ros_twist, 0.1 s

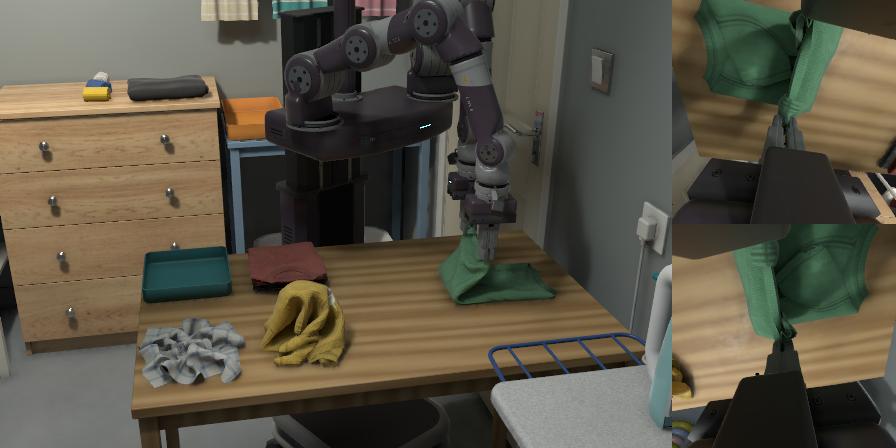R 470 -68 121, -1 -1 -100, 54 84 -1, 4. L 353 10 121, -1 0 -100, -53 -85 1, 8. Base. Camera 1400 -1242 792, -71 59 -38, 64 77 -1

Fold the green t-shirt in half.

right_twist: {linear: {x: 0.053, y: 0.080, z: -0.012}, angular: {x: 0.03, y: -0.01, z: 0.01}}
right_gripper: {position: 0.006}
left_twist: {linear: {x: 0.051, y: 0.082, z: -0.009}, angular: {x: 0.00, y: 0.00, z: 0.00}}
left_gripper: {position: 0.006}
cmd_vel: {linear: {x: 0.000, y: 0.000}, angular: {z: 0.00}}
